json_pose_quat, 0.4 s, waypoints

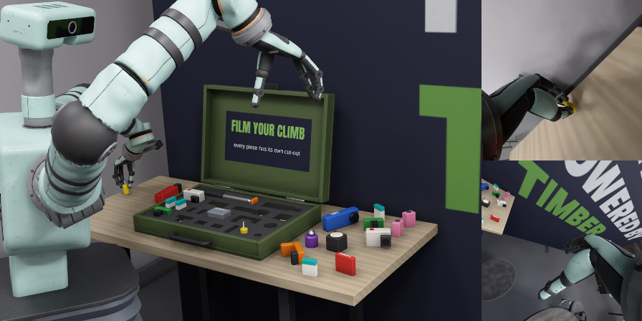R 377 -444 526, 0 0 -100, 100 0 0, 81, tips 13 -10 103, 18 89 104, 3 90 105. L 305 766 37, 0 0 -100, 57 -82 0, 12, tips 13 -27 105, 17 -52 105, 3 -53 106. Base. Camera -65 -1540 780, 30 91 -29, 94 -33 -6
{"right": {"position": [0.377, -0.444, 0.526], "rotation": [0.002, 0.707, 0.707, -0.001], "gripper": 0.081, "thumb": [0.013, -0.010, 0.103], "index": [0.018, 0.089, 0.104], "middle": [0.003, 0.090, 0.105]}, "left": {"position": [0.305, 0.766, 0.037], "rotation": [0.002, -0.954, -0.299, 0.001], "gripper": 0.012, "thumb": [0.013, -0.027, 0.105], "index": [0.017, -0.052, 0.105], "middle": [0.003, -0.053, 0.106]}, "base": [0.000, 0.000, 0.000]}

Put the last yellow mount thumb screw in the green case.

{"right": {"rotation": [0.001, 0.707, 0.707, 0.000]}, "left": {"position": [0.352, 0.640, 0.092], "rotation": [-0.004, -0.975, -0.220, 0.025], "gripper": 0.000, "thumb": [0.013, -0.038, 0.101], "index": [0.017, -0.046, 0.103], "middle": [0.004, -0.047, 0.103]}}
